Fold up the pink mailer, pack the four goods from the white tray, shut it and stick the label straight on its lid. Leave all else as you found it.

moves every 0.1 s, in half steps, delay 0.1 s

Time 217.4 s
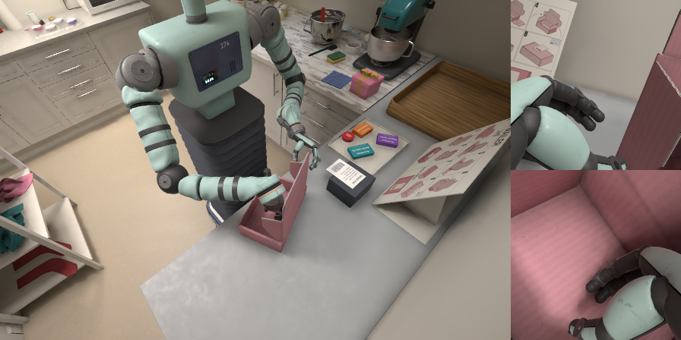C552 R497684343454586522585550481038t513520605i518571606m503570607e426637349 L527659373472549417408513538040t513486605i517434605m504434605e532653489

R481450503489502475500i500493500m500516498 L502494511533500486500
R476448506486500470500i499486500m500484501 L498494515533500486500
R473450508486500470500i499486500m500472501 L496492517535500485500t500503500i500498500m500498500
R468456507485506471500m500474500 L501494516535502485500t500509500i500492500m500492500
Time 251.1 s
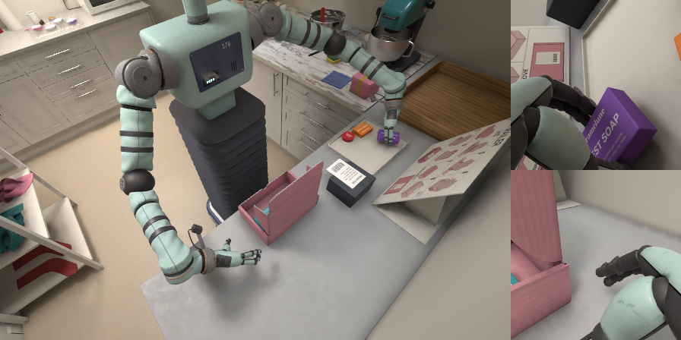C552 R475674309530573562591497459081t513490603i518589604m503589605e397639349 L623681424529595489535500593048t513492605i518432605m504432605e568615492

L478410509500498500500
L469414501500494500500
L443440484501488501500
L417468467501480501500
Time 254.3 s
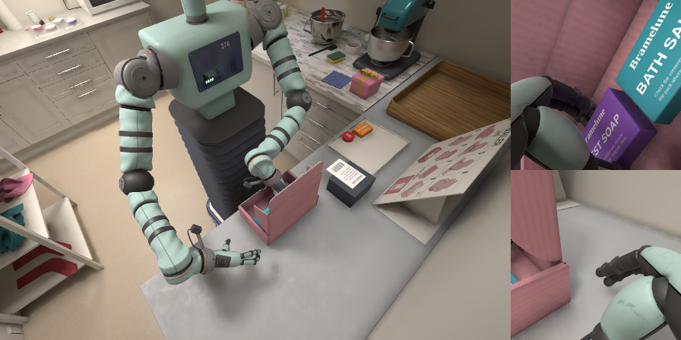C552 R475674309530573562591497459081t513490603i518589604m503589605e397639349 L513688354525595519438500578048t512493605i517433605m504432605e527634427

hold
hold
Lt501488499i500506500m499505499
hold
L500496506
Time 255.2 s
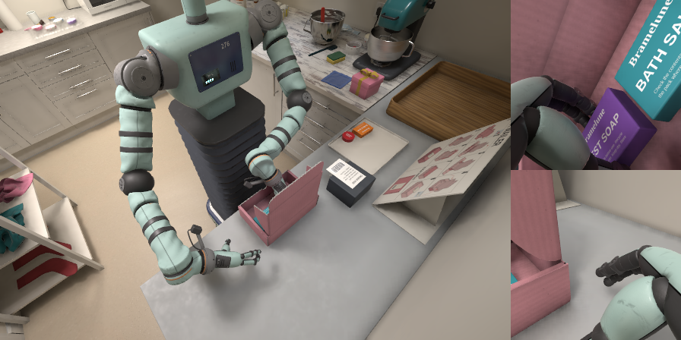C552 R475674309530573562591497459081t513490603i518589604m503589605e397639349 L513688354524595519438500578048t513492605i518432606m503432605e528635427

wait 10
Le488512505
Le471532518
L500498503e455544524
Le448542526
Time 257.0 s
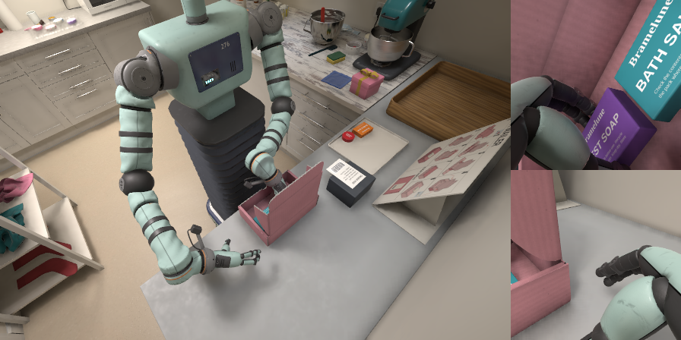C552 R475674309530573562591497459081t513490603i518589604m503589605e397639349 L513688354524595520438500578048t513492605i518432606m503432605e514646435

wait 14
Lt500489499i500506499
Lt500495500i500503500m500502500
Lt500500501i500499500m500499500
Lt500501500
Lt500501500i500498500m500498500
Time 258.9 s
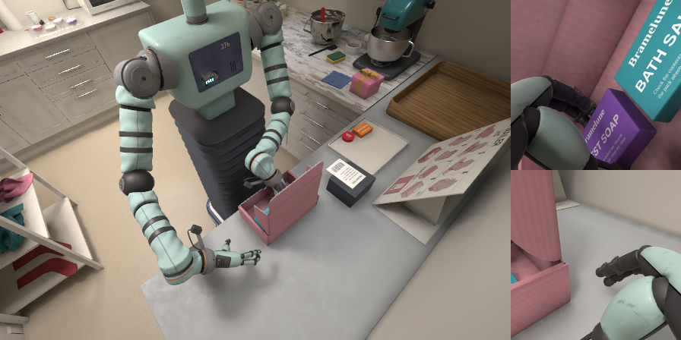C552 R475674309530573562591497459081t513490603i518589604m503589605e397639349 L513688354524595519438500578050t512494605i518432606m503431606e513646435

Lt500502500i500498500m500498500
Lt500503500i500497500m500497500
Lt500506500i500492500m500492500
Lt501503500
Lm501495500
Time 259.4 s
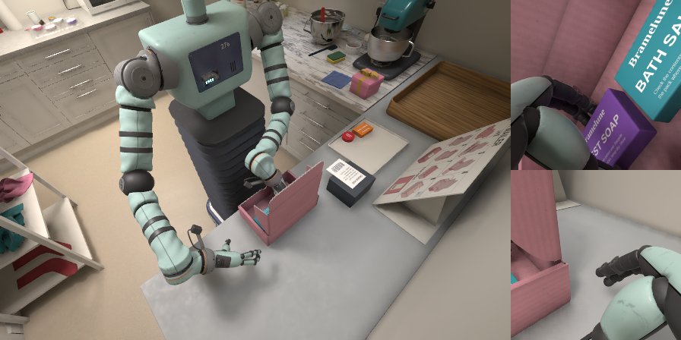C552 R475674309530573562591497459081t513490603i518589604m503589605e397639349 L513688354524595519438500578061t512499605i518425606m503425606e513646435

hold
L501480504e504496496
L501454504t500502500i500498500m500498500e516488491
L501430507500498500500t500503500i500497500m500497500e525482486
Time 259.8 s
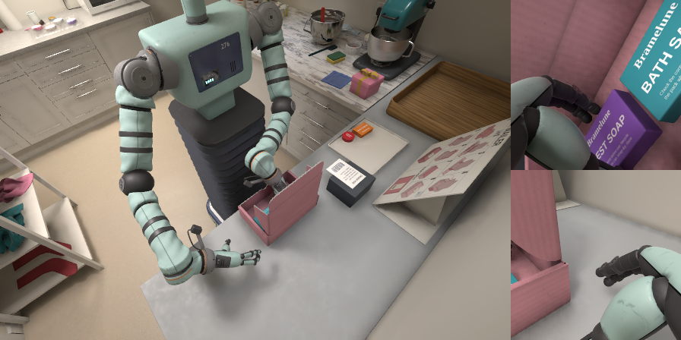C552 R475674309530573562591497459081t513490603i518589604m503589605e397639349 L513685354524595519438500578064t513499605i518422606m504422606e514646435

L499410511e528482483
L494418538499500501500e528496504
L486446574498502504500e515524540
L502468592497502505500e509538567
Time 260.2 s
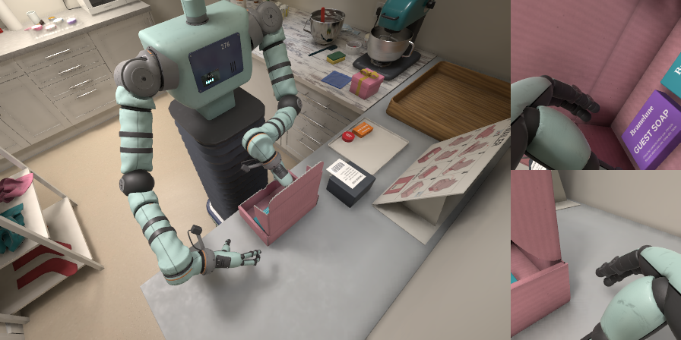C552 R475674309530573562591497459081t513490603i518589604m503589605e397640349 L512669360523596518438500578070t513502605i518420606m504420606e520644434

L532484592497500505500e521536578
L558492585497500505500e540524580
L575496575497500505500
L584496567497500505500
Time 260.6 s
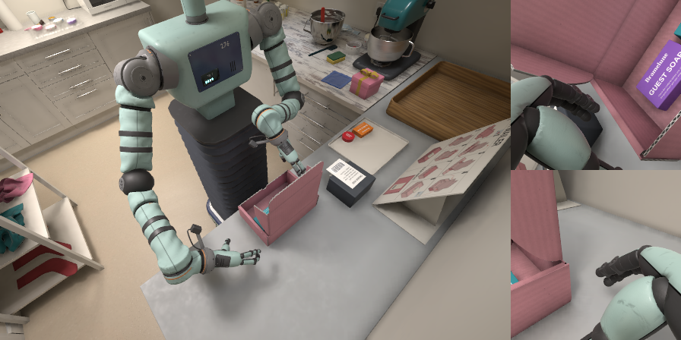C552 R475674309530573562591497459081t513490603i518589604m503589605e397639349 L520665378519597514439501579070t513502605i518420606m504420606e526651451

L587494561498502504500
L591490556498502504500
L591484550497500505500
L591484550497500505500
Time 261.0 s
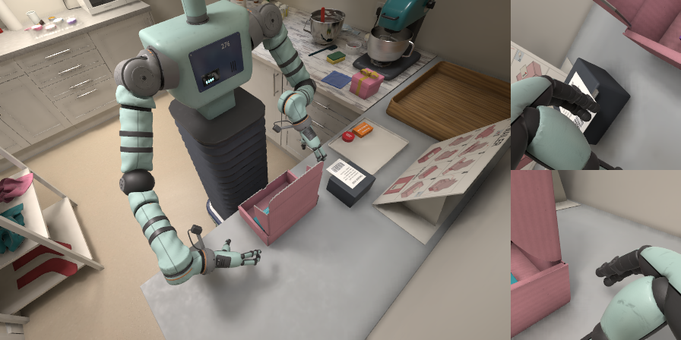C552 R475674309530573562591497459081t513490603i518589604m503589605e398639349 L539664391515598511440500580070t513502605i518420606m504420606e540649468

L592486552497502505500
L589488554496502504500e549452582
L585492561496500504500
L580496568497500505500
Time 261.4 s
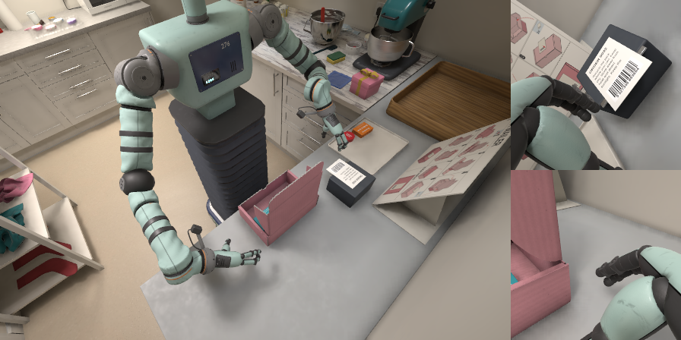C552 R475674309530573562591497459081t513490603i518589604m503589605e398639349 L559662402511599508441500581070t513502605i518420606m504420606e551640486

L574502573497502505500
L568506579496502504500
L565508581496500504500
L562508581497500505500
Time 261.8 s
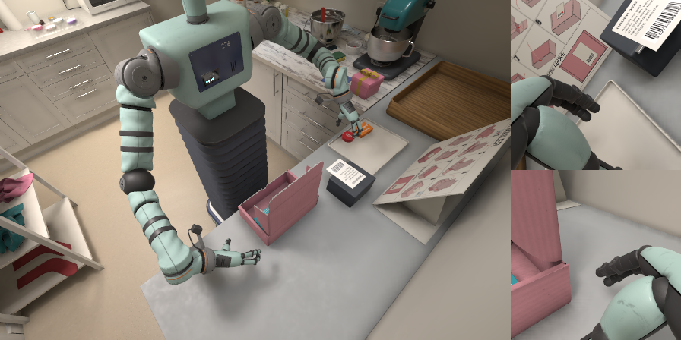C552 R475674309530573562591497459081t513490603i518589604m503589605e398639349 L576663418507600505442500581070t513502605i518420606m504420606e554630506

L564510583497502505500
L565510581496502504500e481460563
L564508580496500504500e480466550
L554508572497500505500e485470537
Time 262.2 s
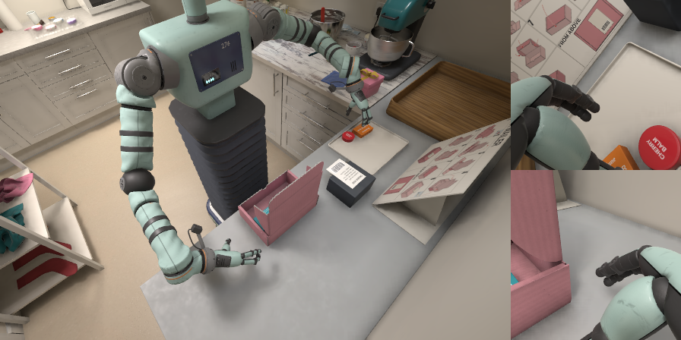C552 R475674309530573562591497459081t513490603i518589604m503589605e398639349 L590665436503600502443500582070t513502605i518420606m504420606e551620523

L545506559497502503500
L529502538499500501500
hold
hold
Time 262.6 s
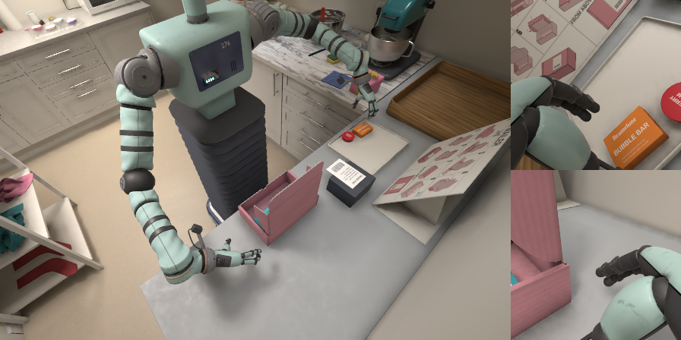C552 R475674309530573561591497459081t513490603i518589604m503589605e398639349 L599667447500600500443500582070t513502605i518420606m504420606e549614529

L497498500
hold
hold
hold
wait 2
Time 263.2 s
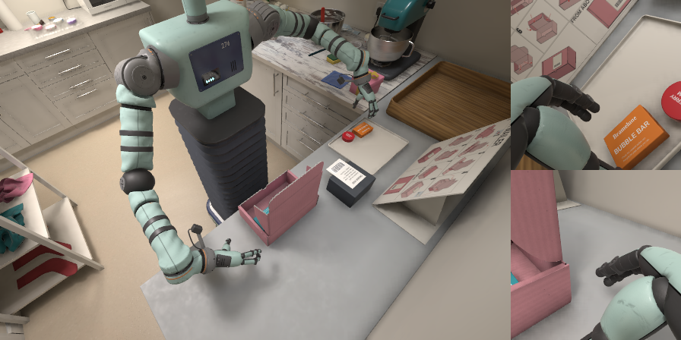C552 R475674309530573562591497459081t513490603i518589604m503589605e398639349 L599667447500600500443500582070t513502605i518420606m504420606e549614529

L497496500
hold
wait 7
L505512490t500502500i500499500
L514530479t500500499
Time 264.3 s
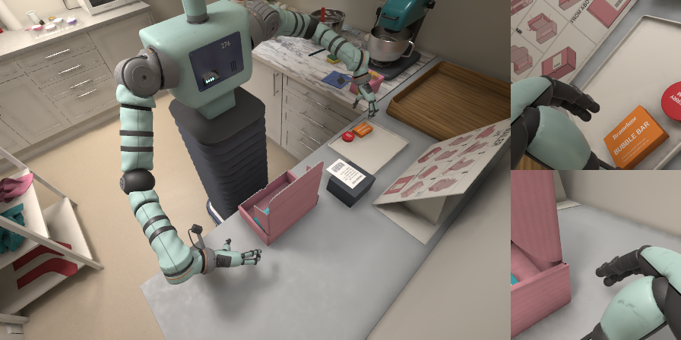C552 R475674309530573562591497459081t513490603i518589604m503589605e398639349 L599667447500600500443500582070t513502605i518420606m504420606e549614529

L521546476500502500500
L521554473
L514552479
L506546492
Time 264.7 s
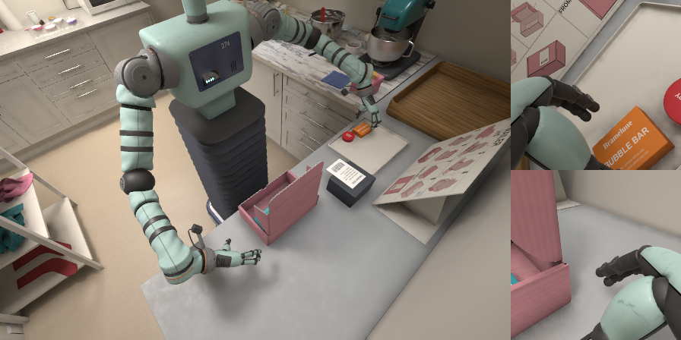C552 R475674309530573562591497459081t513490603i518589604m503589605e398639349 L603679441499600500444499583070t513502604i518419606m504420606e551622521

L500536500
L497524503
L496512501
hold
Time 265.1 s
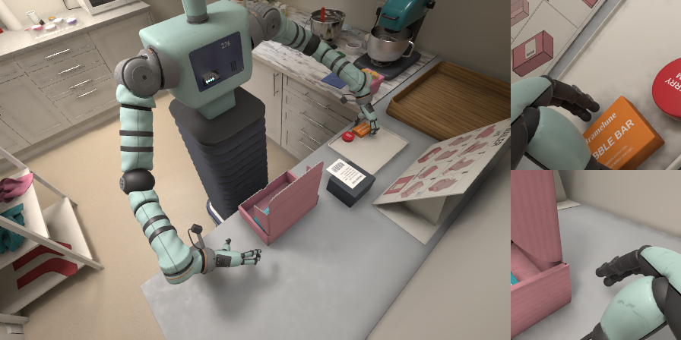C552 R475674309530573561591497459081t513490603i518589604m503589605e398639349 L604686440500600500444500583070t513502604i518419606m504420606e550627518

hold
Lt500495501i500502500m500502500
Lt500489501i500508500m500508500
Lt500488501i500511500m500511500
Lt500491500i500511500m500510500
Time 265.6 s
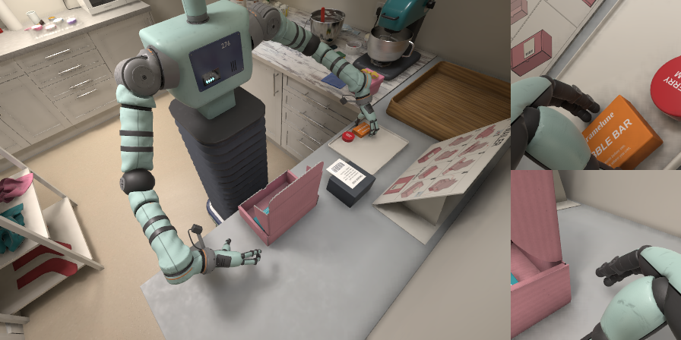C552 R475674309530573562591497459081t513490603i518589604m503589605e398639349 L604687440500600500444500583063t513498605i518422606m504422606e549627518

Lt500504500i500504500m500505500
Lt500503500i500499500m500500499
Lt500497500i500501500m500500499
Lt500491499i500504499m500502499
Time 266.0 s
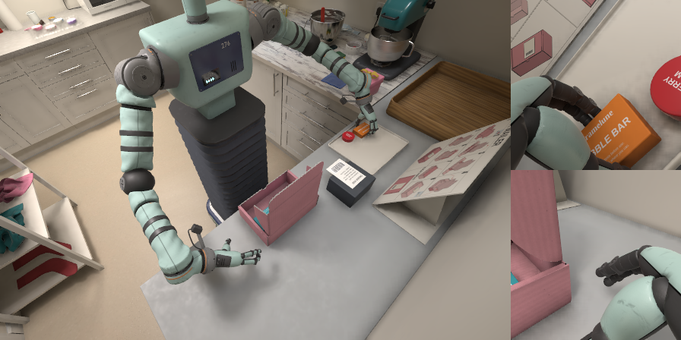C552 R475674309530573562591497459081t513490603i518589604m503589605e398639349 L604687440500600500444500583052t513495605i518430606m504430605e549627518

Lt500489499i500506500m500503500
Lm500504500
Lt501490499i500508499m500506499
hold
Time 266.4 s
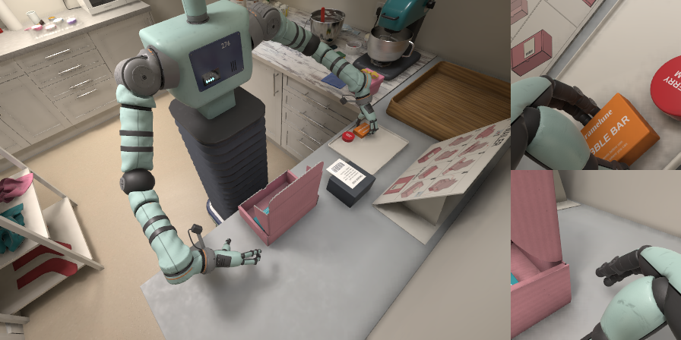C552 R475674309530573562591497459081t513490603i518589604m503589605e398639349 L604687440500600500444500583048t513491605i518430606m504430605e549627518

hold
Lt500489499m500505500
hold
L497496500
hold
L499496499
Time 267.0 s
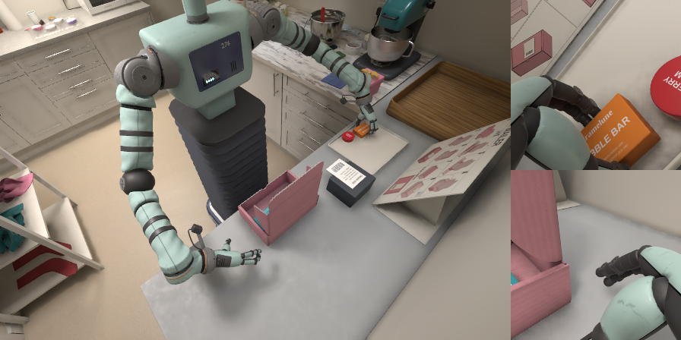C552 R475674309530573562591497459081t513490603i518589604m503589605e398639349 L604687440500600500444500583047t513492605i518432605m504432605e549627518

hold
hold
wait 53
Lt501488499i499506500m500505498
hold
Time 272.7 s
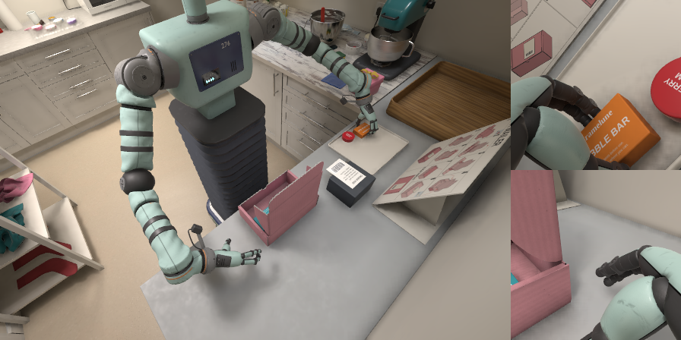C552 R475674309530573562591497459081t513490603i518589604m503589605e398639349 L604687440500600500444500583047t513492605i518432605m504432605e550627518

hold
hold
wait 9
L499492501
L496474501
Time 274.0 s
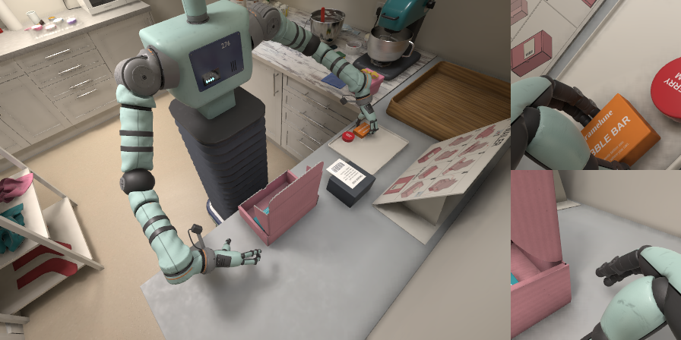C552 R475674309530573562591497459081t513490603i518589604m503589605e398639349 L604687440500600500444500583047t513491605i517432605m503432604e550627518

L496450501
L496428498t499489499
L490416495e513466515
L466428477500498500500e510478508
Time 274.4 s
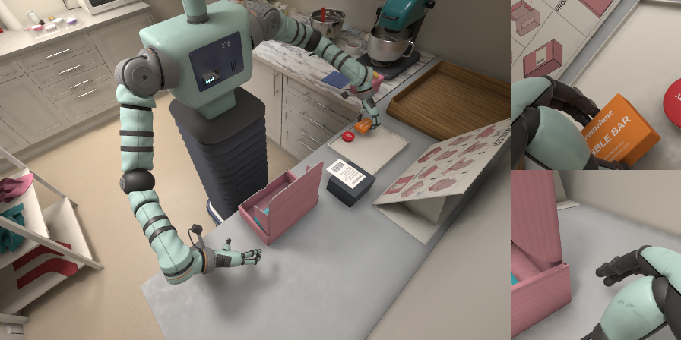C552 R475674309530573562591497459081t513490603i518589604m503589605e398639349 L604677440500600500444500583047t513491605i517432605m503432604e551622520

L440448457e507492496
L425468444e504512483
L415486439
L413494436499498501500
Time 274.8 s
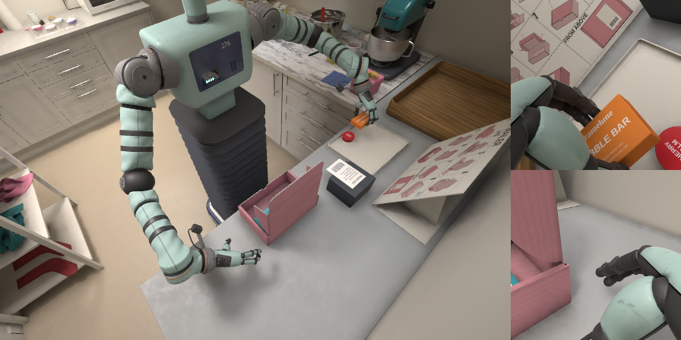C552 R475674309530573561591497459081t513490603i518589604m503589605e398639349 L592666431500600500443500582047t512492604i517432605m503432604e553620519

L411494434
L413494436500498500500
L414494437
L413492436
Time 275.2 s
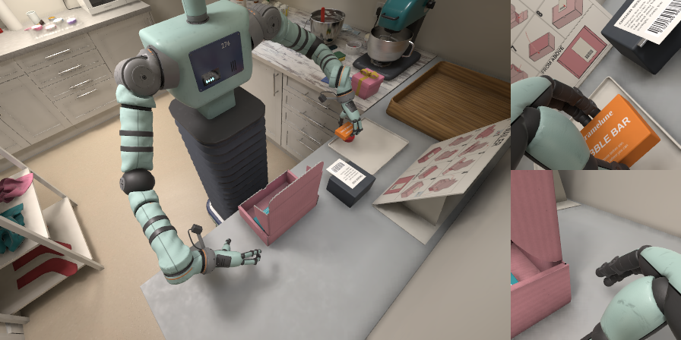C552 R475674309530573562591497459081t513490603i518589604m503589605e398639349 L573665417500600500441500581047t512492604i517432605m503432604e553629510

L413492436499498501500
L411494437
L411494437
L413494436
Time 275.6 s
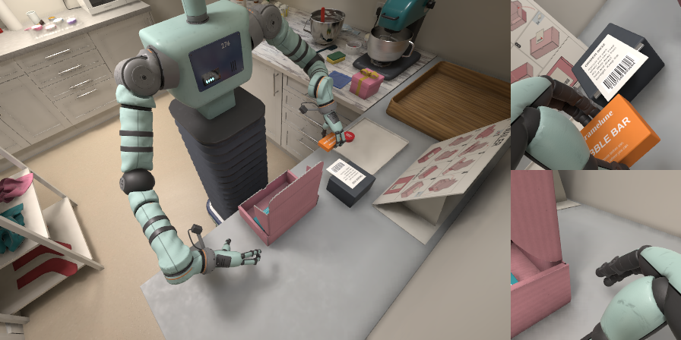C552 R475674309530573562591497459081t513490603i518589604m503589605e398639349 L554664402500600500440500580047t512492604i517432605m503432604e551639493

L413494436499498501500
L414496437
L416498436500498500500
L417502435
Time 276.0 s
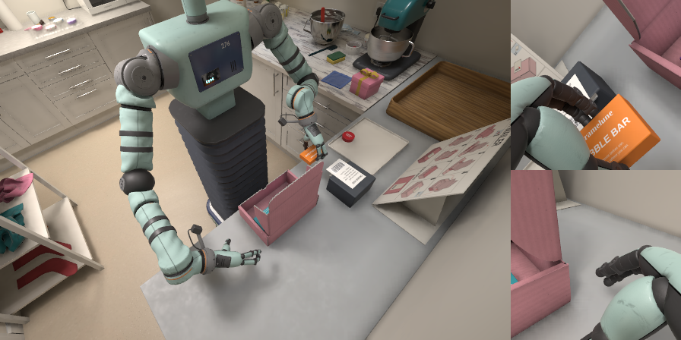C552 R475674309530573562591497459081t513490603i518589604m503589605e398639349 L535664388500600500440500580047t512492604i517432605m503432604e542648473

L417504435
L417504435499498501500e462496419
L419506433e476482417
L423506429e467478419
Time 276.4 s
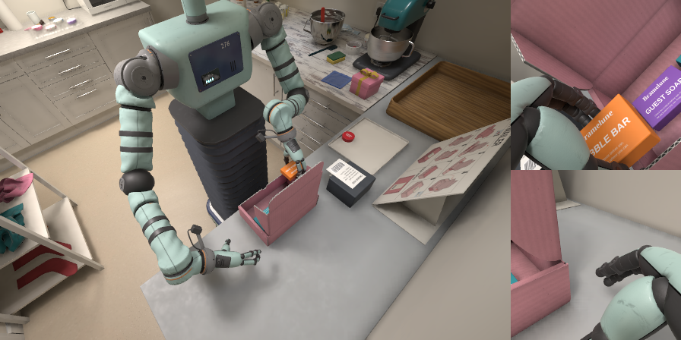C552 R475674309530573562591497459081t513490603i518589604m503589605e397639349 L516665372500600500438500579047t512492604i517432605m503432604e530650454

L430504425e459474421
L442502418499500501500e462464419
L454504410e478446415
L463516414e499428415
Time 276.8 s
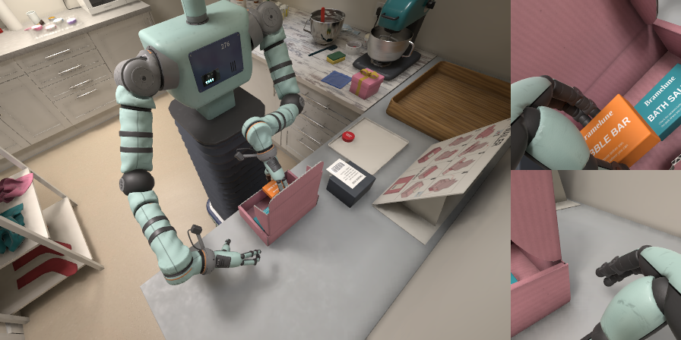C552 R475674309530573562591497459081t513490603i518589604m503589605e397639349 L500667355500600501438500578047t512492604i517432605m503432604e522644436

L473532428e507424427
L489552458e510444454
L502560490e511470479
L505546503e510484491
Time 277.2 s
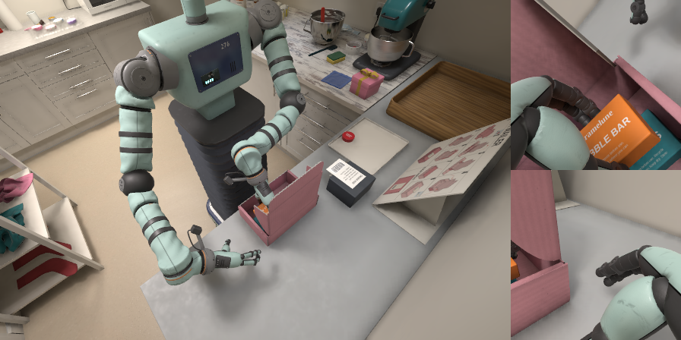C552 R475674309530573562591497459081t513490603i518589604m503589605e397639349 L494675339501600501438500578047t512492604i517432605m503432604e521630420

L504526504e505490493
L503510506e502496496
L503500503e500498497
Le500498497
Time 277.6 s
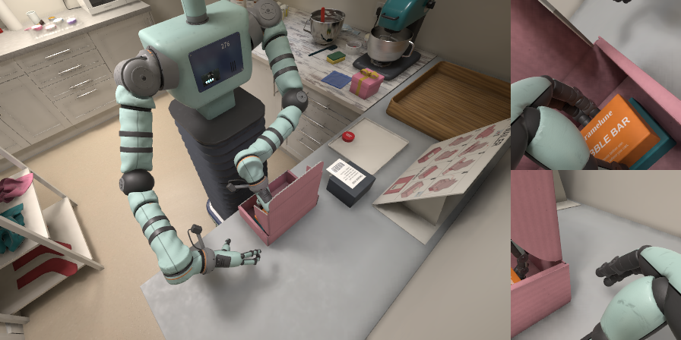C552 R475674309530573562591497459081t513490603i518589604m503589605e397639349 L494682339500600500438500578047t512492604i517432605m503432604e522628419

hold
Lt501488499i501506499
hold
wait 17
Lt502488499i499506500
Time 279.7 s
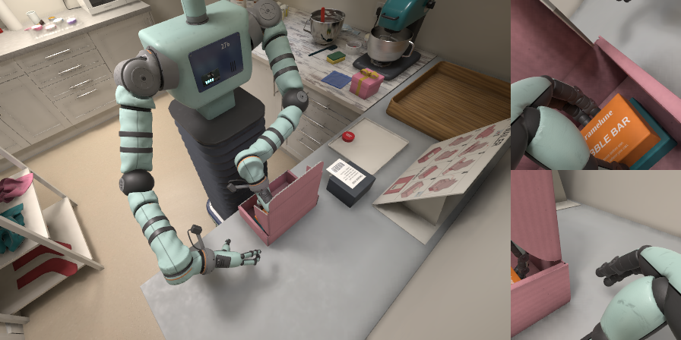C552 R475674309530573562591497459081t513490603i518589604m503589605e397639349 L494683339500600500438500578047t513492604i518432605m504432604e523628419

hold
hold
hold
hold
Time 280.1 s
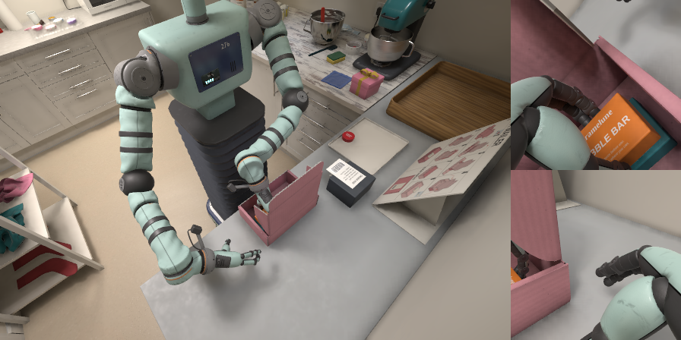C552 R475674309530573562591497459081t513490603i518589604m503589605e397639349 L494683339500600500438500578047t514491604i517432605m503432604e523628419

hold
Lt499489499
Lt499490500i500506500
Lt500495500i500503500m500502500
Lt501500500i500499500m500499500
Lt501501500
Lt500501500i500498500m500498500
Lt500502500i500498500m500498500
Lt500504500i500496500m500496500
Lt500506500i500493500m500493500
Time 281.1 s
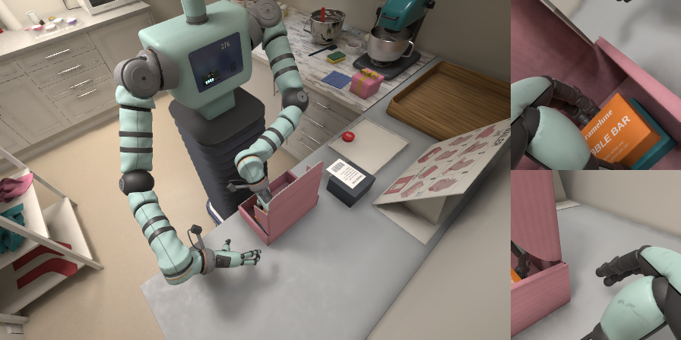C552 R475674309530573562591497459081t513490603i518589604m503589605e397639349 L494683339500600500438500578052t514494605i518429605m503430605e523628419

Lt499505500
hold
Lt499501500m500498501
L500478503e508484490
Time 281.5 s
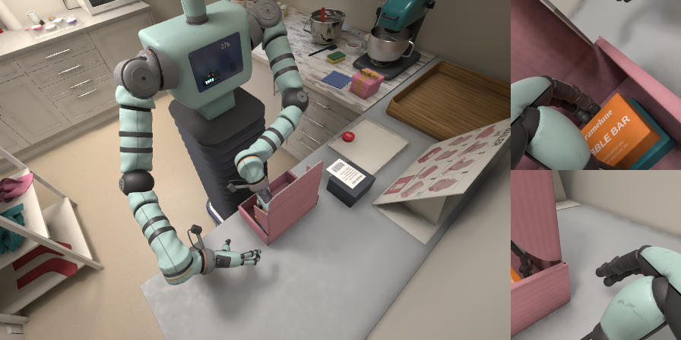C552 R475674309530573562591497459081t513490603i518589604m503589605e397639349 L494683339500600500438500578064t513499605i518423605m503423605e523628419

L501452504e519470485
L505438520500494500500e527480497
L513436542500488500500e533498513
L525448566500484500500
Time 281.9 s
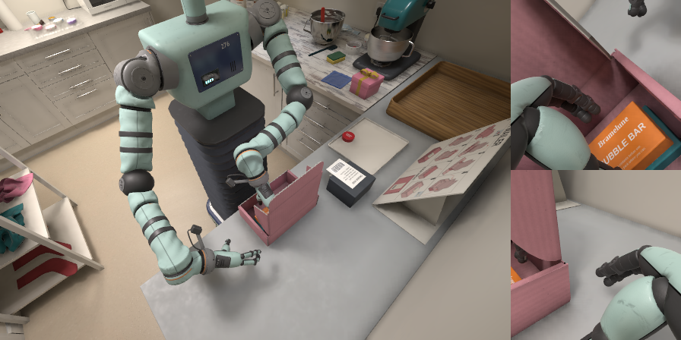C552 R475674309530573562591497459081t513490603i518589604m503589605e397639349 L495674340500600500436500577065t513500605i518423605m503422606e527624418

L532468587500480500500
L537482595501476499500
L543488596503474500500e526544562
L555490588503474500500e522544566
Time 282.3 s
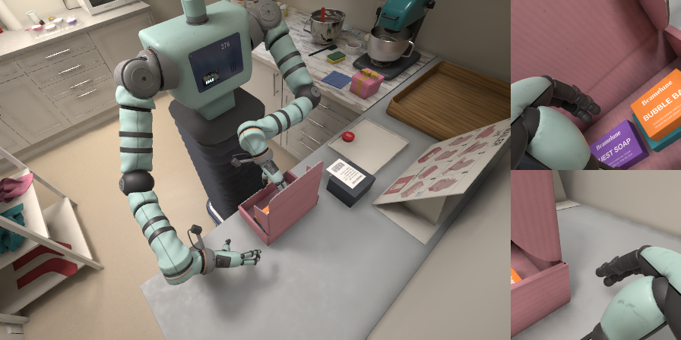C552 R475674309530573562591497459081t513490603i518589604m503589605e397640349 L501667357500600499426500567065t513500605i518423605m503422606e535631428

L567494577501474499500e515546573
L575498572501474499500e516538574
L580500571501474499500e522526572
L580502571501474499500e522520572
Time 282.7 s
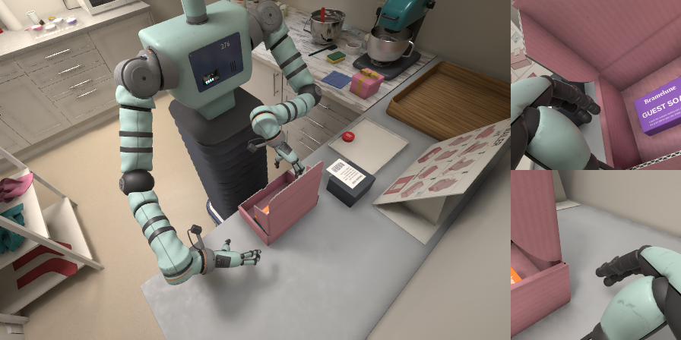C552 R475674309530573562591497459081t513490603i518589604m503589605e397639349 L515665374499600499415500552065t513500605i518423605m503422606e540640444

L578500569501474499500e519518572
L577500571501474499500e520512570
L577502573501476499500e522506572
L578502572501476499500e523498573
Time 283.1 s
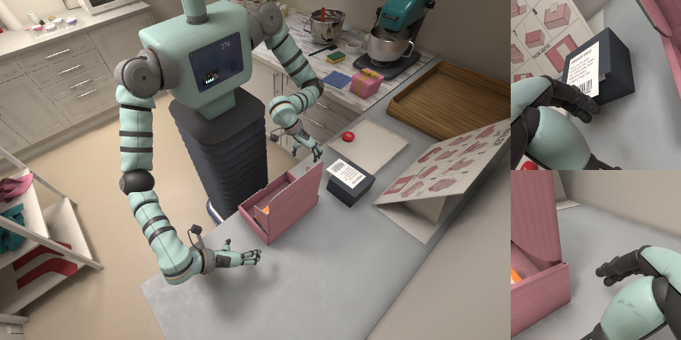C552 R475674309530573562591497459081t513490603i518589604m503589605e397639349 L532665389500600499406500535065t513500605i518423605m503422606e545643460

L577502571501474499500e524490572
L575502572501474499500e526482571
L575502572501474499500
L575500572500476500500
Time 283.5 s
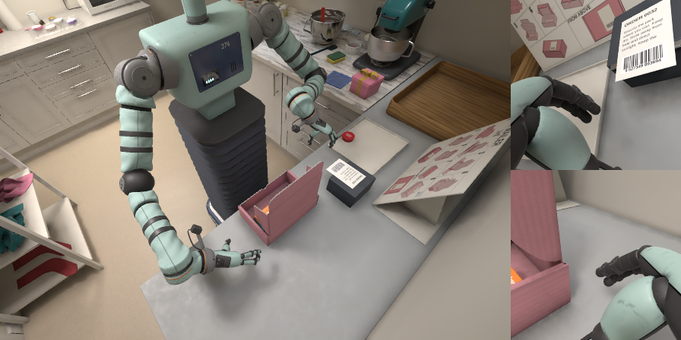C552 R475674309530573562591497459081t513490603i518589604m503589605e397639349 L549666404500600500401500517065t513500605i518423605m503422606e551641477

L574500571500476500500
L574500571501476499500
L574500571501476499500e518460562
L565500560501478499500
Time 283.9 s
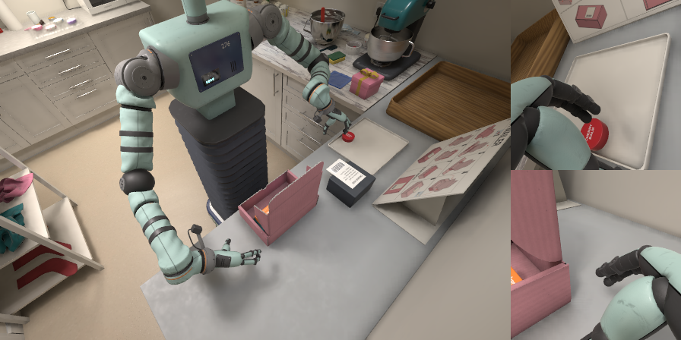C552 R475674309530573562591497459081t513490603i518589604m503589605e397639349 L566666420500600500400500498065t513500605i518423605m503422606e555635493

L553498550500482500500
L532498530500490500500
L511498512
hold
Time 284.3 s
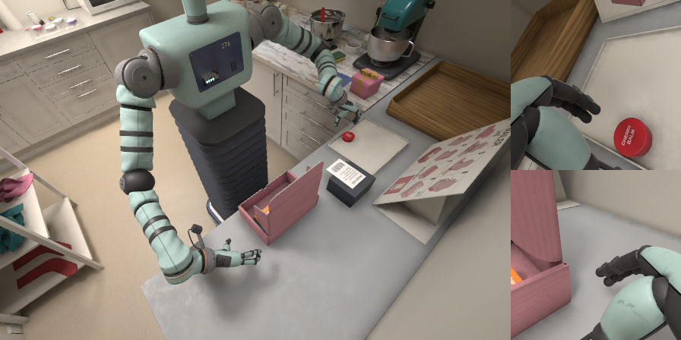C552 R475674309530573562591497459081t513490603i518589604m503589605e398639349 L578667430499600500401499486065t513500605i518423605m503422606e558628502

hold
hold
hold
hold
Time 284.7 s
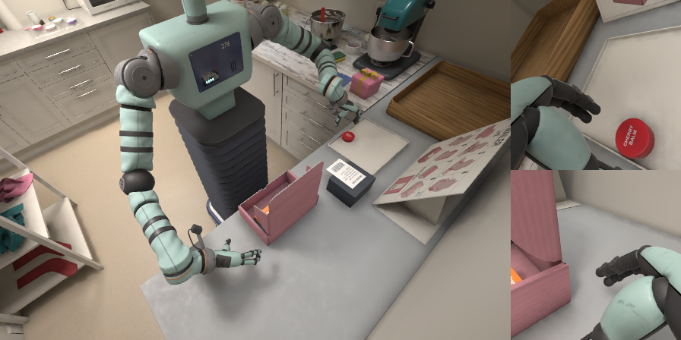C552 R475674309530573562591497459081t513490603i518589604m503589605e398639349 L578667430500600500401500485065t513500605i518423605m503422606e558628502

hold
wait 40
L511514503
L524532506t500495500i500503500m500502499
L531546507t500499500i501500500m500501500
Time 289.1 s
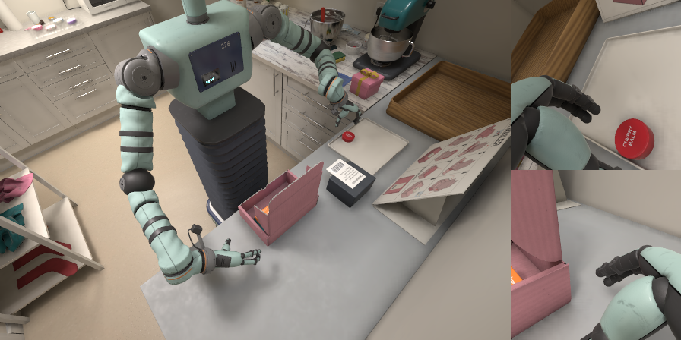C552 R475674309530573562591497459081t513490603i518589604m503589605e398639349 L579668431500600500401500485065t513500605i518423605m503422606e557628502

L532554509i500499500
L522554507m500499500
L510548505
L501538501
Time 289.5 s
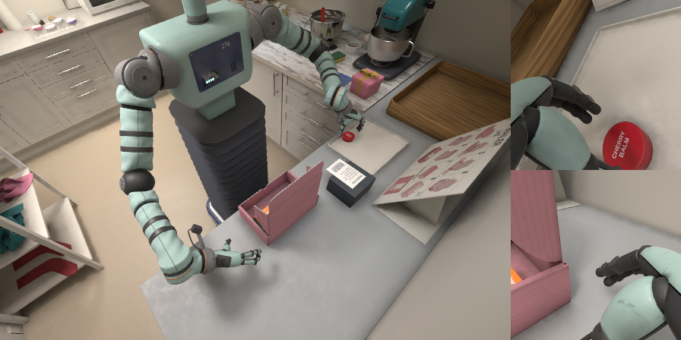C552 R475674309530573562591497459081t513490603i518589604m503589605e398639349 L586680432499600500401499485063t513498605i518423605m503423605e556629503

L499526501
L499512501
hold
hold
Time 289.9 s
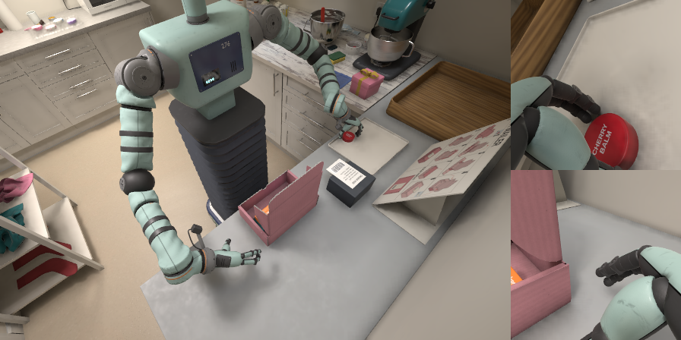C552 R475674309530573562591497459081t513490603i518589604m503589605e397639349 L586687432500600500401500486064t513498605i518422605m503422605e555631502

Lt500498500i500502500m500503500
Lt500493500i500508500m500508500
Lt500499500i501500500m500501500
Lt500495500i500502500m500501500
Lt500499500i500501500m500502500
Lt500497500i500504500m500505500
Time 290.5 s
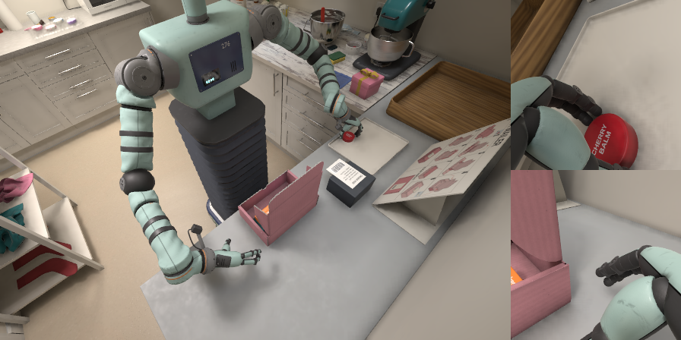C552 R475674309530573562591497459081t513490603i518589604m503589605e398639349 L586687432500600500401500485057t513495605i518425606m503426605e555631502

Lt500497500i500504500m500505500
Lt500496500i500504500m500504500
Li500504500m500503500
Lt500500499i500501500m500501500
